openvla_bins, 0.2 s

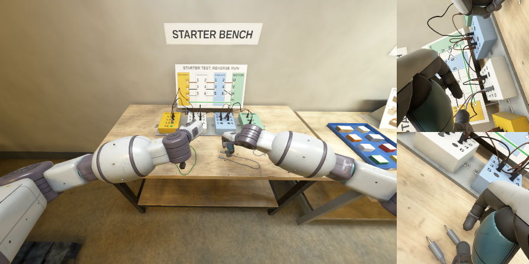R 157 106 763, -6 74 67, -13 -67 73, 11, tips 24 36 133, 26 81 135, 9 54 93. L -64 -26 674, -45 -23 86, -86 38 -34, 11, tips 24 -36 133, 26 -80 135, 9 -54 92. Base. Head 0 43. Camera 623, 0 -73 -68

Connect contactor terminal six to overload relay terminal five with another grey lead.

124 136 133 128 129 129 24 128 128 128 128 128 128 128 128 128 128 128 128 128 128 128 24 128 128 128 128 128 128 128 128 128 128 128 128 128 128
